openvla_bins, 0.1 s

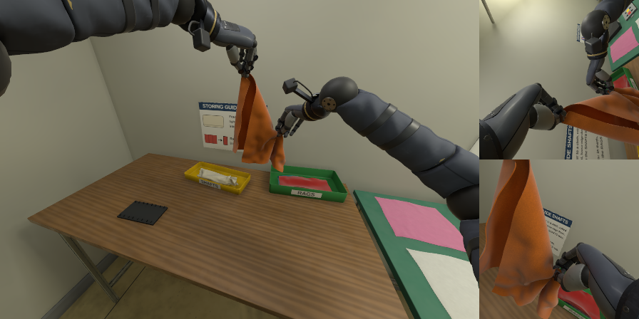R 137 -90 552, -36 66 66, 5 -69 72, 0, tips 17 45 122, 21 58 126, 4 54 124, -13 52 122, -27 53 110. L 18 -251 460, 18 35 92, -93 36 5, 0, tips 11 -42 124, 20 -46 124, 4 -53 127, -13 -47 122, -28 -49 110. Base. Head -3 28. Camera 1396, 0 -88 -47

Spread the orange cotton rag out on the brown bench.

128 128 128 128 128 128 0 128 128 128 128 128 128 128 128 128 128 128 128 128 128 128 128 127 128 128 128 128 0 128 128 128 128 128 128 128 128 128 128 128 128 128 128 128 128 128 128 128 128
